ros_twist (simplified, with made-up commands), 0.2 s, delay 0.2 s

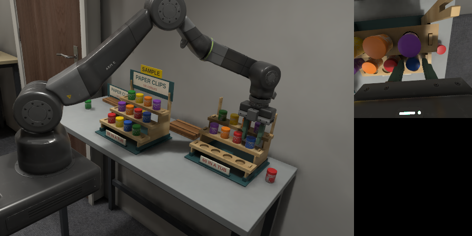R 590 -404 951, 0 0 -100, 2 -100 0, 42. Base. Camera -256 -732 1358, 73 57 -38, 64 -76 9

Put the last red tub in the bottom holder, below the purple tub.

twist: {linear: {x: -0.003, y: 0.000, z: 0.034}, angular: {x: 0.00, y: 0.00, z: 0.00}}
gripper: {position: 0.047}
cmd_vel: {linear: {x: 0.000, y: 0.000}, angular: {z: 0.00}}
